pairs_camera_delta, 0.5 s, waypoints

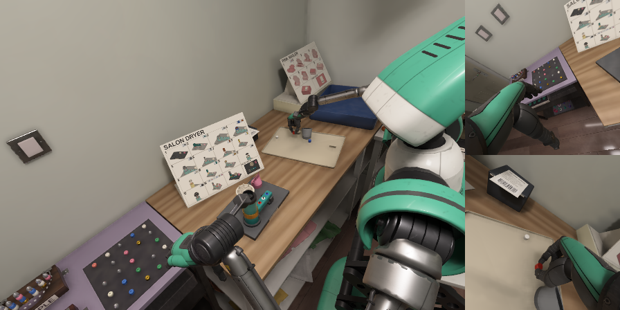R 345 -133 1350, 14 79 59, -59 -42 70, 2, tips 15 34 124, 16 59 125, 7 44 67, -9 40 60, -21 40 54. L -73 254 557, 15 79 59, 84 21 -49, 96, tips 15 12 123, 21 -106 124, 4 -106 125, -13 -107 122, -28 -104 102. Base. Camera 799, -15 -79 -59

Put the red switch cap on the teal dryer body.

R: position x=-53 y=+46 z=-95 rotation rx=-0.6 ry=-2.5 rz=-2.1 grip=-2 thumb thumb_x=+2 thumb_y=+11 thumb_z=-3 index index_x=+2 index_y=-10 index_z=-3 middle middle_x=+0 middle_y=+1 middle_z=-4 ring ring_x=-1 ring_y=+2 ring_z=-3 little little_x=+0 little_y=+1 little_z=-2 | L: position x=+0 y=+0 z=+0 | base forward=+0 left=+0 turn_left=+0.0
